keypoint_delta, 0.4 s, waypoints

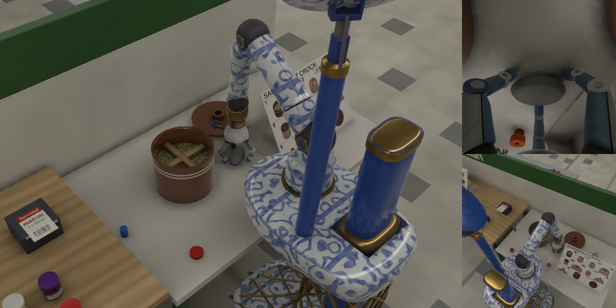R 48 1362 1425, 0 100 0, 79 0 62, 81, tips 0 -49 147, 42 24 146, -42 24 147. Base. Camera 1381, 2 69 72, 100 -2 0

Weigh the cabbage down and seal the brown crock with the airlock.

R500499500510501508490501493t500505500i496498500m504498500 B500500500
